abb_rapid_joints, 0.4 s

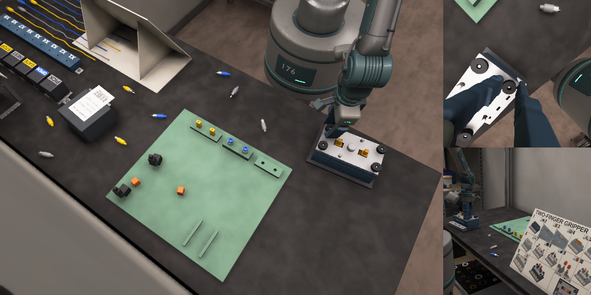R joints -28 25 124 1 38 -91, 384 194 88, -12 -5 -99, -87 -47 13, 27. Torso joints 220. Base. Camera 948 195 810, -41 -27 -87, -53 85 -1
MoveAbsJ [-28.4,25.1,124.1,1.0,38.4,-90.8], vmax, fine, tool0;
g_MoveTo 27.1;
Set_torso [219.9];
Set_base [0.0,0.0,0.0];

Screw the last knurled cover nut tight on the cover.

MoveAbsJ [-30.3,25.5,124.5,-7.6,36.5,-120.4], vmax, fine, tool0;
g_MoveTo 0.0;
